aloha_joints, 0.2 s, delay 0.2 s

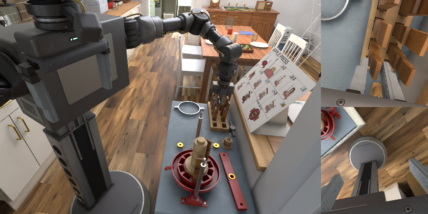R joints 143 31 -89 125 -84 53 -172, 341 -183 1316, 0 0 -100, 0 -100 0, 110. L joints 100 68 -125 93 -64 2 49, 440 550 910, 0 0 -100, 91 41 0, 22. Torso joints 801. Base. Camera 607 -345 1502, -42 68 -60, 85 53 1
[1.738, 1.195, -2.175, 1.631, -1.117, 0.034, 0.848, 0.20, 2.500, 0.535, -1.558, 2.188, -1.467, 0.930, -3.000, 1.00, 0.801, 0.000, 0.000, 0.000]

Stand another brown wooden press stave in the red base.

[1.709, 1.187, -2.176, 1.617, -1.088, 0.029, 0.843, 0.20, 2.500, 0.534, -1.558, 2.188, -1.467, 0.930, -3.000, 1.00, 0.801, 0.000, 0.000, 0.000]
